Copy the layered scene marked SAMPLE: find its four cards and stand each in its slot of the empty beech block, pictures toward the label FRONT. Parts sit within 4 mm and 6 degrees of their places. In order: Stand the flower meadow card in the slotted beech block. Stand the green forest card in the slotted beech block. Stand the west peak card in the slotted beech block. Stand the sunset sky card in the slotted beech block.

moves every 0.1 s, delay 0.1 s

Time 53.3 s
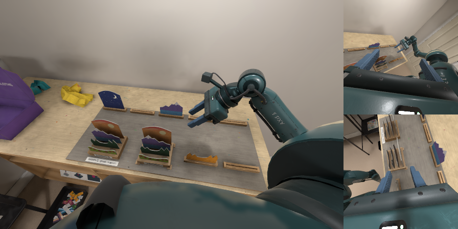C547 R517596334436576510515500599050e601593286 L430522303584532544554460426110e374564234 E479547

done
